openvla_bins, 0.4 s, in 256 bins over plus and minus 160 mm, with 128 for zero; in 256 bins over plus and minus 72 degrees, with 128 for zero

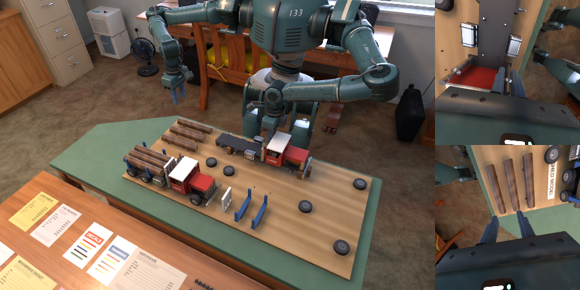R -154 -188 1156, 6 72 69, -48 63 -61, 40. L 205 -26 1090, 5 72 69, 49 -62 62, 14. Base. Camera 845, -6 -72 -69

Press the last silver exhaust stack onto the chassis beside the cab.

128 128 128 128 128 128 92 127 120 120 128 128 128 15 128 128 128
